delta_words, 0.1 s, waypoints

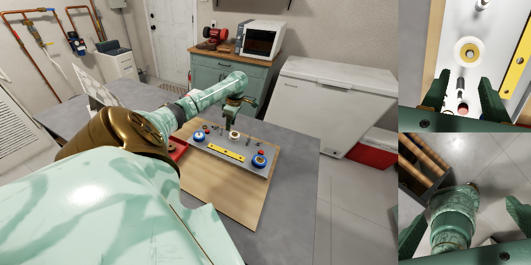R 368 411 -94, 0 100 0, 44 0 -90, 110. L 145 477 572, 1 100 0, -51 0 -86, 41. Base. Head 64 42. Camera 575, 0 67 74, 100 0 0

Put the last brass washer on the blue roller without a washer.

R away 1 L left 65 up 2 away 41 tipaway 0 open 1 B500500499 E498500
